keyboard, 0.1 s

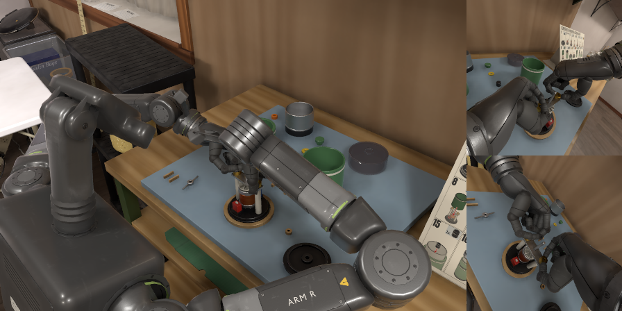R 15 635 760, 0 100 0, 33 0 94, 4, tips 18 33 106, 18 61 109, 6 45 70, -10 41 62, -22 41 56. L -25 631 798, 25 58 -78, -95 1 -30, 0, tips 20 -41 104, 19 -53 105, 7 -43 69, -10 -41 61, -22 -40 56. Base. Camera 745, -4 59 81, 100 6 0

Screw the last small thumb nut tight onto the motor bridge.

R> z5 thumb -1 -1 0 index 0 2 0
